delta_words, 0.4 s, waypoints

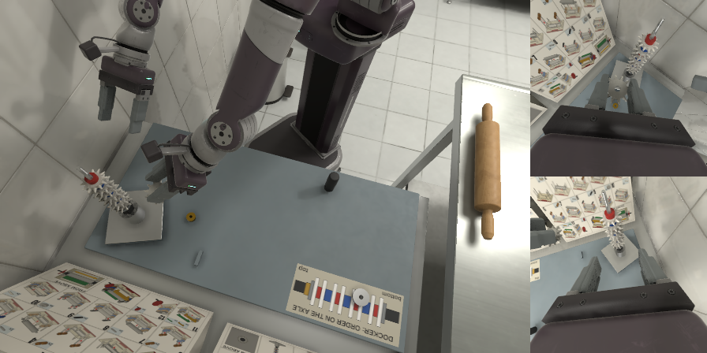R -308 547 387, -31 67 -67, -91 -1 42, 67. L -210 553 235, -72 67 -17, -23 0 97, 35. Base. Camera 849, 1 91 42, 100 -1 0

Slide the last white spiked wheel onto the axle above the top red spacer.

R right 0 L left 95 up 65 away 36 cw 8 close 4 B500500500
